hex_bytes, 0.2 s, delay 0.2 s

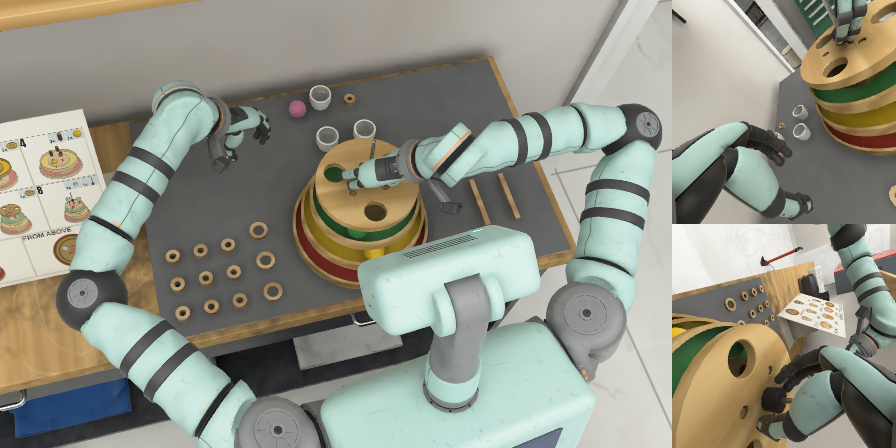R 106 1025 599, -7 88 47, -99 1 -17, 37, tips 13 14 104, 20 64 105, 5 64 105. L -98 1043 664, 0 100 0, -71 0 -70, 44, tips 12 -11 105, 20 -68 106, 5 -67 105. Base. Camera 1226, 4 89 45, 100 -5 0

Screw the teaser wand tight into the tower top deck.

7FA7F98026648084E987D800800800800800800800800800800800800800800800745800800800800800800800800800800800800
